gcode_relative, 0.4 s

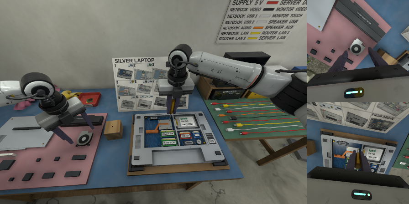R 497 -85 932, 0 0 -100, 7 -100 0, 17. L 404 318 889, 0 0 -100, 75 -67 0, 82. Base. Head 0 45. Camera 151 0 1336, 71 0 -71, 0 -100 0

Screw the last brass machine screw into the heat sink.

T1 G91 G1 X-0.4 Y1.1 Z-5.4 A0.0 B0.1 C38.8 S0.0
